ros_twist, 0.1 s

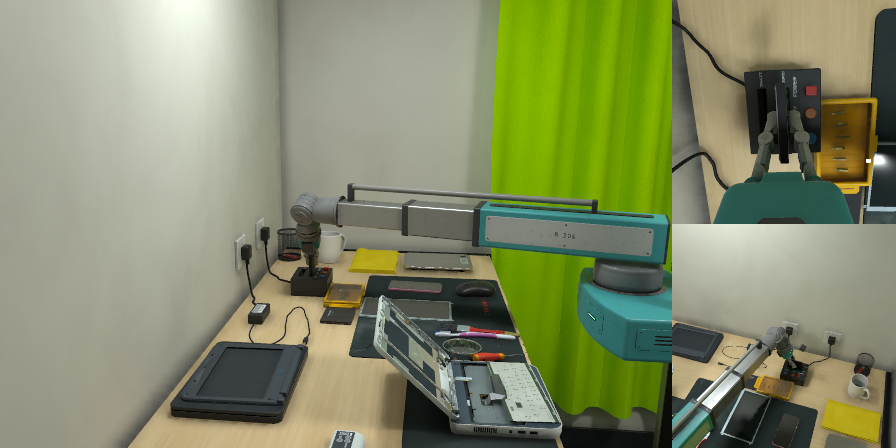R 816 -306 90, 0 -47 -88, -100 0 0, 9. Camera 519 1437 602, 13 -97 -22, -99 -13 0

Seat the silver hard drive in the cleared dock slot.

twist: {linear: {x: 0.001, y: 0.000, z: -0.012}, angular: {x: 0.00, y: 0.00, z: 0.00}}
gripper: {position: 0.000}
